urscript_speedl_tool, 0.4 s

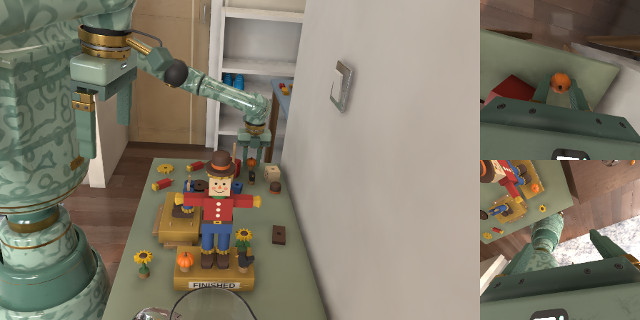R -183 241 500, -9 100 1, -12 0 -99, 110. L 91 609 1106, 1 100 0, 100 -1 8, 35. Base. Camera 635, 4 48 88, 100 -8 0

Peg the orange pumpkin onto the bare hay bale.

speedl(in_tool([0.000, 0.000, 0.000, 0.00, 0.00, 0.00]), a=5) # right
rq_move(0) # right
speedl(in_tool([0.000, 0.001, -0.028, -0.02, -0.01, 0.02]), a=5) # left
rq_move(191) # left
set_base([0.000, 0.000, 0.000])
